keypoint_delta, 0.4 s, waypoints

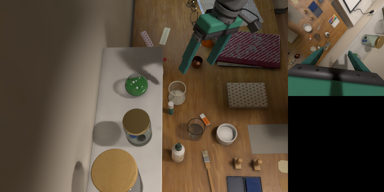R 104 756 504, -33 91 -24, -77 -40 -49, 105. Camera 827, -6 88 47, 100 7 0

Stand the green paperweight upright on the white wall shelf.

R445481475452490566521511487
